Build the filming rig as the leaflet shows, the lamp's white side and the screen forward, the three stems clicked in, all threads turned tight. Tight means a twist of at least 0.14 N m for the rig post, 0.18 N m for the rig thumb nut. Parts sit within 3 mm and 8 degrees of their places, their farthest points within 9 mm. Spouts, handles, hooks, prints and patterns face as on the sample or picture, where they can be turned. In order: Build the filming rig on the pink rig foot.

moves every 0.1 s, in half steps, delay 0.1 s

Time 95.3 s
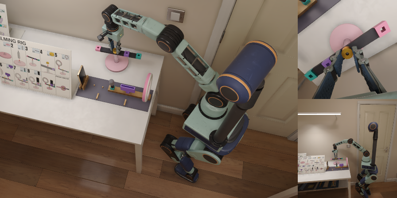C563 R461838505497600502420497560027e529749450

R499502498500606500500e491504489
R499502498500604500500
R499500498498594501500
R499500498500582500500
R499500498500570500500
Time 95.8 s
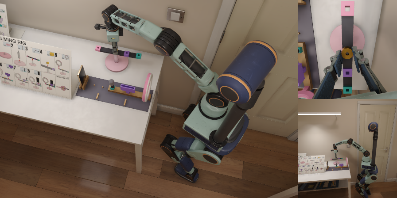C563 R461838505498600502501498600027e526750446

R500500500500560500500
R500500500500548500500
R500500500500538500500
R500500500500530500500
R500500500500522500500
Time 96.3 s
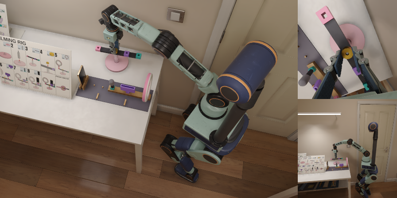C563 R461839504498600502549500587027e524751444

R500500500500516500500
R500500500500512500500
hold
hold
R500500500500502500516
